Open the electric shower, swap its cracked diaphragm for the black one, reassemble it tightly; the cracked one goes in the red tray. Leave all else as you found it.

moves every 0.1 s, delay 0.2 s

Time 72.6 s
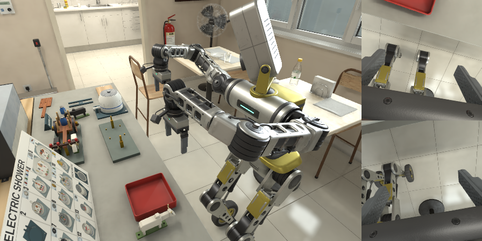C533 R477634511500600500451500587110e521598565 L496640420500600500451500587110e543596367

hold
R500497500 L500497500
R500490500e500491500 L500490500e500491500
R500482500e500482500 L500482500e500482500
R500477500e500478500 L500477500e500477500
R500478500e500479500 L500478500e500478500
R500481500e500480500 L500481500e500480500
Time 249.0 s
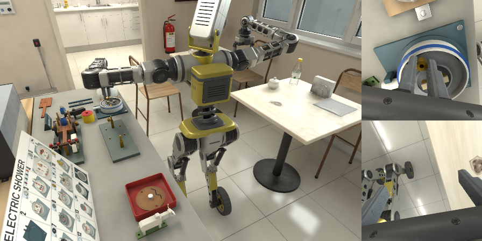C533 R601622622500600500594500534110e648587571 L389665562500600500600500497018e403604491

L500500500500443500500
L500500500500443500500
L500500500500443500500
L500500500500443500500
L500500500500447500500
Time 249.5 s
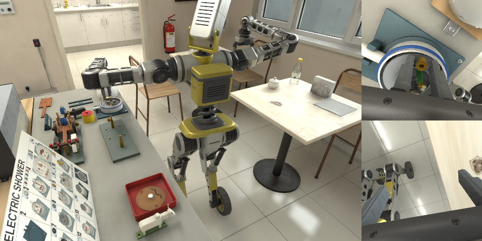C533 R601622622500600500594500534110e648587571 L389665562500600499553500585025e402604491

L500500500500467500500
L501500500500492500475
L500500500501521500500
L500500500501545500500
L500500500500555500500
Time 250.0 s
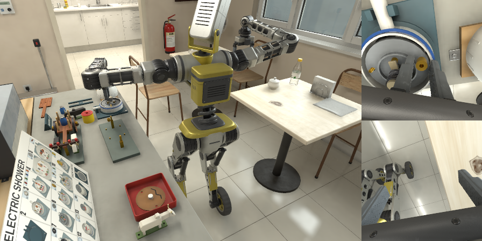C533 R601622622500600500594500534110e648587571 L390665562500600499497501600017e402604491

L500501500500557500500
L500500500500557500500
L500500500500557500500
L500500500500557500500
L500500500500553500500
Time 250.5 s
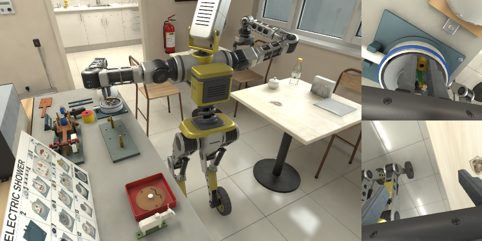C533 R601622622500600500594500534110e648587571 L390665562500600500579500561017e403604491

L500500500500534500500
L500500500500509500510
L500500500500478500508
L500500500500455500500
L500501500500445500500
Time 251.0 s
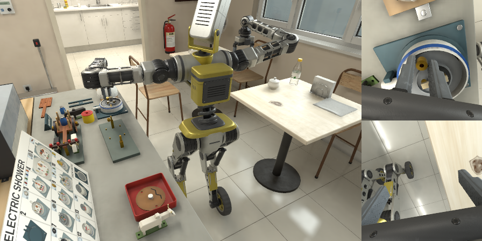C533 R601622622500600500594500534110e648587571 L390665562500600500600500494027e403603491

L500501500500443500500
L500500500500443500500
L500500500500443500500
L500500500500443500500
L500500500500447500500
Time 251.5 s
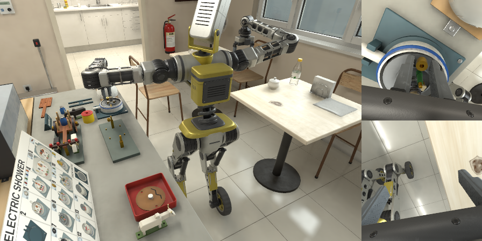C533 R601622622500600500594500534110e648587571 L389665562500600500553500585025e403604491

L500500500500467500500
L500500500500492500475
L500500500500521500500
L500500500500545500500
L500500500500555500500
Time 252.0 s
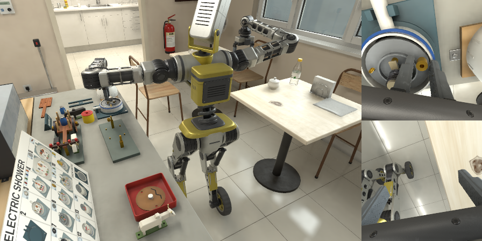C533 R601622622500600500594500534110e648587571 L389665562500600500501500600017e403604491

L500500500500557500500
L500500500500557500500
L500500500500557500500
L500500500500557500500
L500500500500553499500
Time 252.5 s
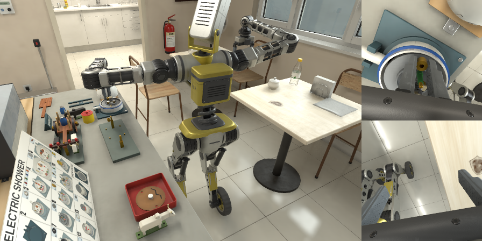C533 R601622622500600500594500534110e648587571 L389665562500600500585500552017e403604491

L500500500500533499500
L500500500500509500510
L500500500500479500508
L500500500500455500500
L500500500500445500500
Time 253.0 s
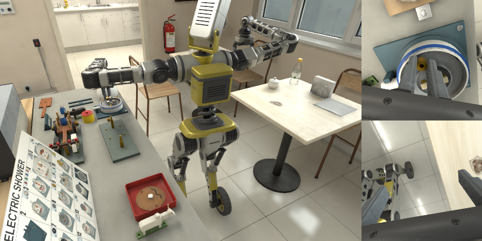C533 R601622621500600500594500534110e648587571 L389665562500600500600500495025e403604491

L500500500500443500500
L500500500500443500500
L500500500500443500500
L500500500501443500500
L500500500501447500500
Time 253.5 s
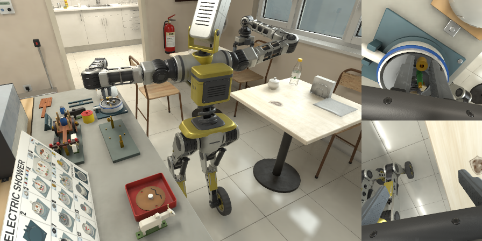C533 R601622622500600500594500534110e648587571 L389665562500600499554501584025e402604491

L501500500500467500500
L500500500500488500500
L500500500500498500500
L500500500
hold
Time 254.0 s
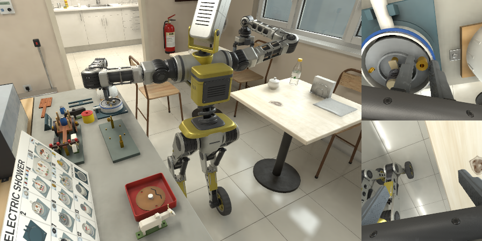C533 R601622622500600500594500534110e648587571 L390665562500600500495500600025e403603491

hold
L500500500500524500475
L500500500500547500500
L500500500500556500500
L500500500500557500500
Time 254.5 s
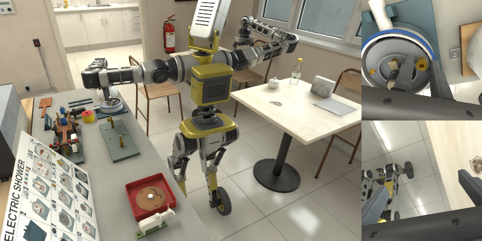C533 R601622621500600500594500534110e648587571 L390665562500600500518500598017e403604491

L500500500500557500500
L500500500500557500500
L500500500500557500500
L500500500500553500500
L500500500500533500500
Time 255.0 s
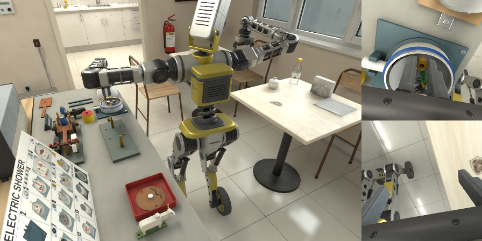C533 R601622621500600500594500534110e648587571 L389665562500600500595500533017e403603491

L500500500500509500510
L500500500500479500508
L500500500500455500500
L500500500500445500500
L500500500500443500500
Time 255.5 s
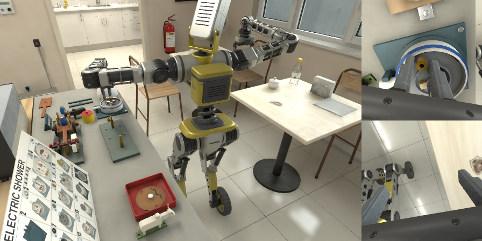C533 R601622622500600500594500534110e648587571 L389665562500600500600500507025e403603491

L500500500500443500500
L500500500500443500500
L500500500500443500500
L500500501500447500500
L500500501500466500500
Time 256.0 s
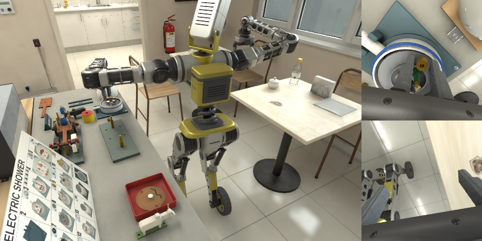C533 R601622622500600500594500534110e648587571 L389665561500600500534500594025e403603491

L500500500500491500475
L500500500500522500500
L500500500500545500500
L500500500500555500500
L500500500500557500500
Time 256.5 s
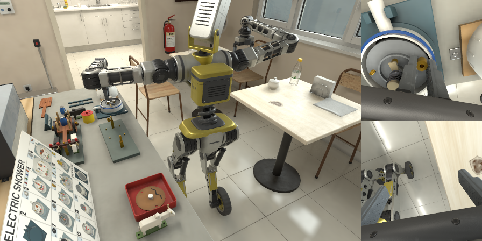C533 R601622621500600500594500534110e648587571 L389666562500600500509500600016e402604491

L500500500500557500500
L500500500500557500500
L500500500500557499500
L500500500500553499500
L500500500500534500500
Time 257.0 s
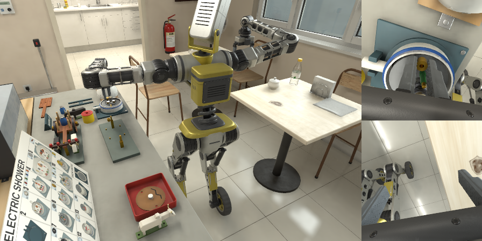C533 R601622622500600500594500534110e648587571 L389666562500600500594500533016e403604491

L500500500500509500510
L500500500500478500509
L500500500500455500500
L500500500500445500500
L500500500500443500500
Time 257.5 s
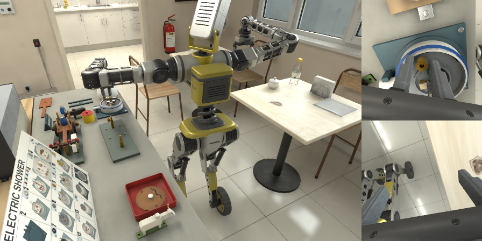C533 R601622622500600500594500534110e648587571 L389666562500600500599500517025e403604491

L500500500500443500500
L500500500500443500500
L500500500500443500500
L500500500500447500500
L500500500500467500500
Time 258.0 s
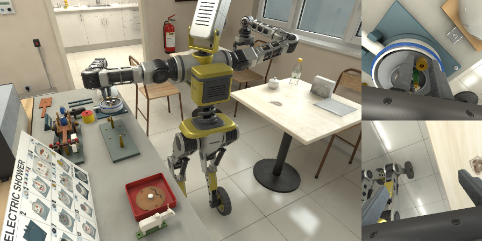C533 R601622622500600500594500534110e648587571 L389666562500600500534500594025e403604491

L500500500500492500475
L500500500500522500500
L500500500500545500500
L500500500500555500500
L500500500500557500500
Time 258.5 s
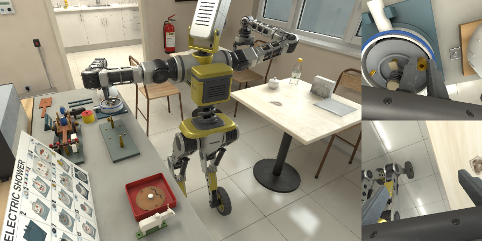C533 R601622622500600500594500534110e648587571 L389666562500600500518500598016e403604491

L500500500500557500500
L500500500500557500500
L500500500500557500500
L500500500500553500500
L500500500500533500500
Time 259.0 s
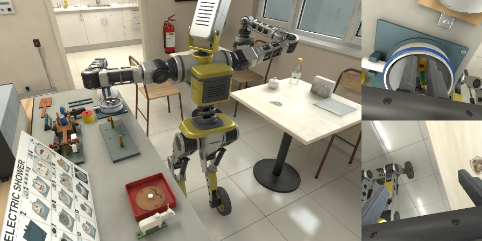C533 R601622622500600500594500534110e648587571 L389666562500600500595500533016e403604491

L500500500500512500500
hold
hold
L500500500500477500510
L500499500500453500509
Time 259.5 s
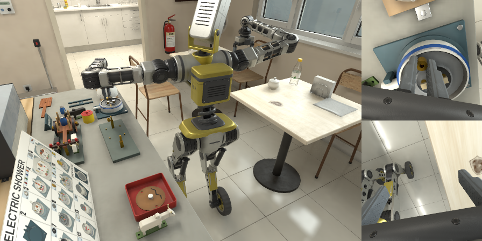C533 R601622621500600500594500534110e648587571 L389666562500600500600500493016e403604491

L500499500500443500500
L500500500500443500500
L500500500500443500500
L500500500500443500500
L500500500500443500500
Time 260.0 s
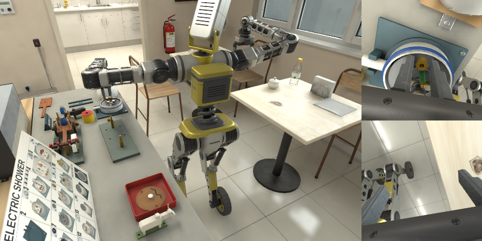C533 R601622622500600500594500534110e648587571 L389665562500600500570500571025e403604491

L500500500500447500500
L500500500500467500500
L500500500500492500475
L500500500500521500500
L500501500500545500500
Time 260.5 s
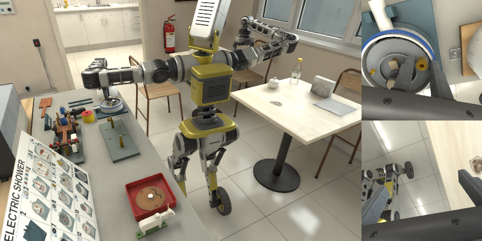C533 R601622622500600500594500534110e648587571 L389665562500600500496500600025e403604491

L500501500500555500500
L500501500500557500500
L500501500500557500500
L500501500500557500500
L500501500500557500500
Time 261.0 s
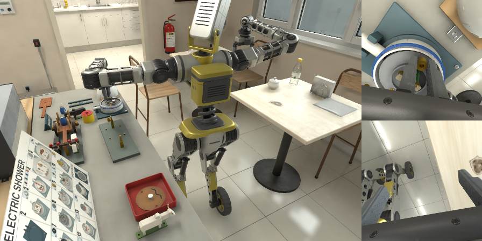C533 R601622621500600500594500534110e648587571 L389665562500600500573500569016e403604491

L500501500500553500500
L500501500500534500500
L500501500500509500510
L500501500500478500500
L500500500500455500500
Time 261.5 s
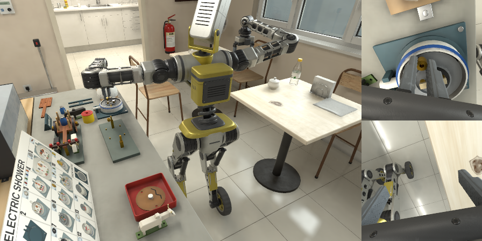C533 R601622621500600500594500534110e648587571 L389665562500600500600500493018e403603491

L500499500500445500500
L500499500500443500500
L500500500500443500500
L500500501500443500500
L500500501500443500500
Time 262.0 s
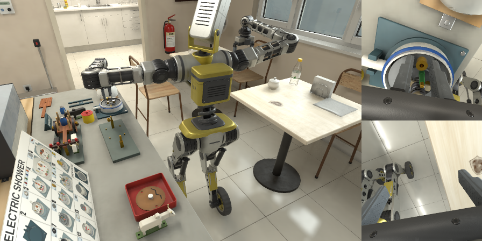C533 R601622622500600500594500534110e648587571 L389666561500600500570500571026e403604491

L500500500500447500500
L500500499500467500500
L500500499500492500474
L500500500500521500500
L500500500500545500500
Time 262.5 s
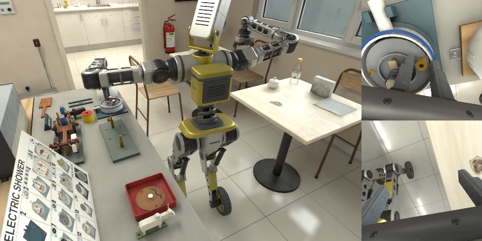C533 R601622621500600500594500534110e648587571 L389666562500600500496500600026e403604491

L500500500500555500500
L500500500500557500500
L500500500500557500500
L500500500500557500500
L500500500500557500500
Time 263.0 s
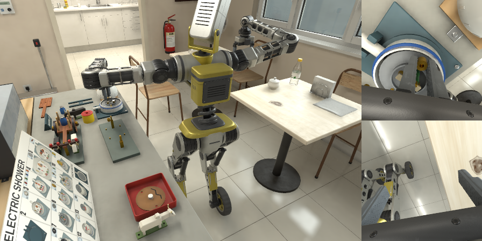C533 R601622621500600500594500534110e648587571 L389666562500600500573500569016e403604491

L500500500500553500500
L500500500500533500500
L500500500500509500510
L500500500500479500509
L500500500500455500500
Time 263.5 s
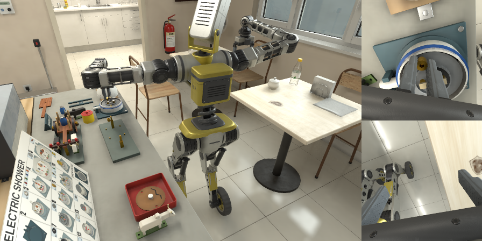C533 R601622622500600500594500534110e648587571 L389666562500600500600500494016e403603491

L500500501500445500500
L500500501500443500500
L500500500500443500500
L500500500500443500500
L500500500500443500500
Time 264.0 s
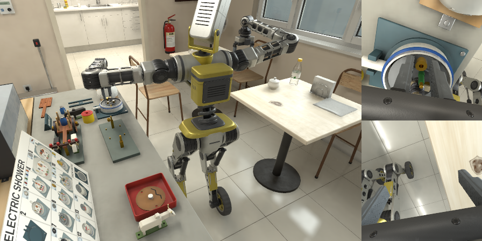C533 R601622622500600500594500534110e648587571 L389666562500600500570500571025e402604491

L500500500500447500500
L500500500500466500500
hold
hold
hold
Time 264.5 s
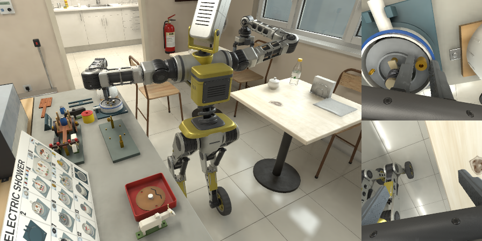C533 R601622621500600500594500534110e648587571 L389666562500600500495500600025e402604491

L500500500500524500475
L500500499500547500500
L500500500501556500500
L500500500500557500500
L500500500500557500500
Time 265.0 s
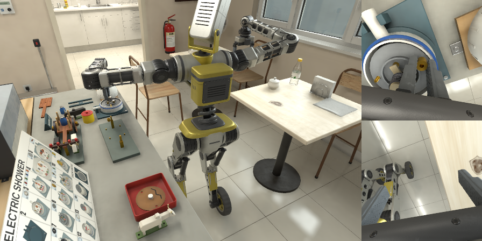C533 R601622622500600500594500534110e648587571 L389666562500600500538500593016e403604491

L500501500500557500500
L500501500500558500500
L500501500500555500500
L500501500500535500500
L499500500500510500510
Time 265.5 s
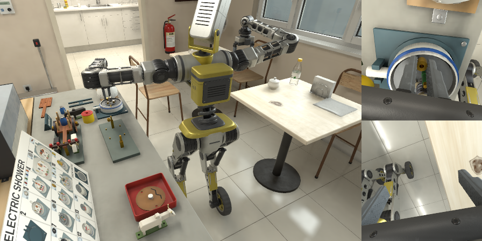C533 R601622621500600500594500534110e648587571 L390666562500600500597500524016e403604491

L499500500500480500508
L500500500500456500500
L501500500500445500500
L500500500500443500500
L500500500500443500500
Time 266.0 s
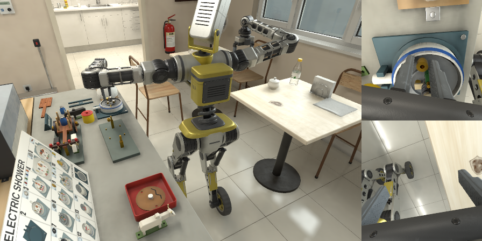C533 R601622622500600500594500534110e648587571 L390666562500600500593500536025e403603491

L500500500500443500500
L500500500500443500500
L500500500500447500500
L500500500500467500500
L500500500500491500475
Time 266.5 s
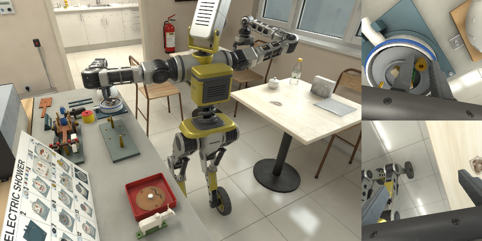C533 R601622622500600500594500534110e648587571 L390666562500600500524500597025e403603491

L500500500500520500500
L500500501500542500500
L499500501500551500500
L499500501500553500500
L500500501500553500500
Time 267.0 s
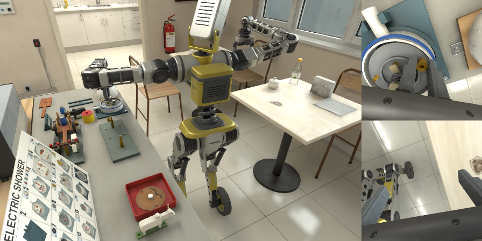C533 R601622621500600500594500534110e648587571 L390666561500600500534500594016e403604491

L501500500500551500500
L501500499500532500500
L500500499500512500500
hold
hold
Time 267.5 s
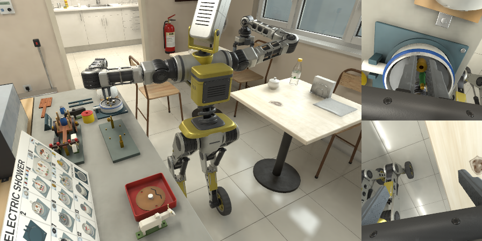C533 R601622622500600500594500534110e648587571 L390666562500600500590500544016e403603491

L500500500500514500500
L500500500500527500500
L499500500500520500500
L499500499500508500500
hold
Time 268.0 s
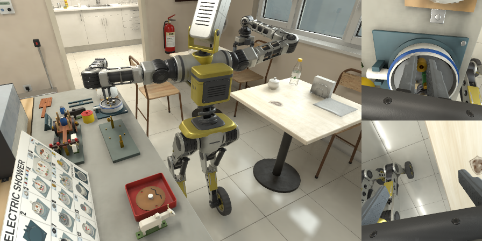C533 R601622622500600500594500534110e648587571 L390666562500600500597500526016e403604491

hold
L499500499499516500500
L499500499499528500500
L499500500500521501500
L499500500500509501500
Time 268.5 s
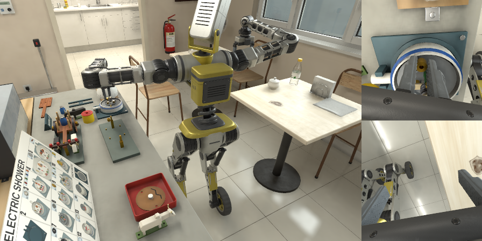C533 R601622622500600500594500534110e648587571 L390666562501600500599499512017e403604491

hold
hold
L499500500500500500510
hold
hold
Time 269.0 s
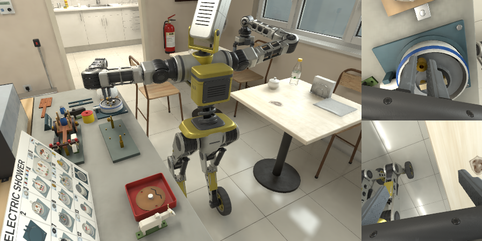C533 R601622622500600500594500534110e648587571 L390666562500600500600500493018e402604491

hold
L501498500
L500489500
L500479499
L501472496e503480495
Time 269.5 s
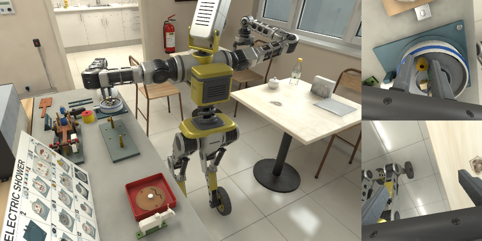C533 R601622622500600500594500534110e648587571 L390664562500600500600500493027e403604491

L503470492500498500503e505466493
L507477480500494500500e514449484
Re500500500 L510486467500489500500e523446475
L512492456500485500500e531450469
L514496451500483500500
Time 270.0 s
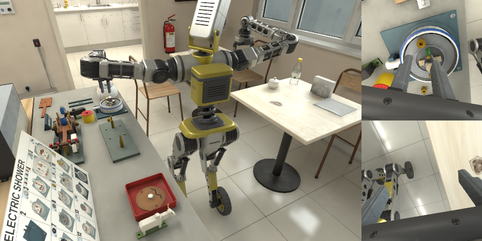C533 R601622622500600500594500534110e648588571 L391652555500600500600500499030e405589487

L515503449500481499500
L515510449500481499500
L513521455500482500500
L511533465500483500500
L506535478499487500500
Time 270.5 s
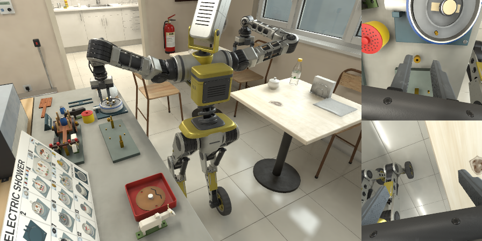C533 R601622621500600500594500534110e648587571 L398655527500600501594500535030e426566469

L503528490499493500500
L501517497
hold
L500501500
hold
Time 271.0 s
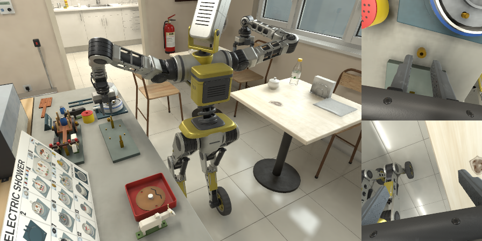C533 R601622622500600500594500534110e648587571 L400667521500600500589500546030e425567470

hold
L500501500
L499506500
L499511501
L499517501
L499519500
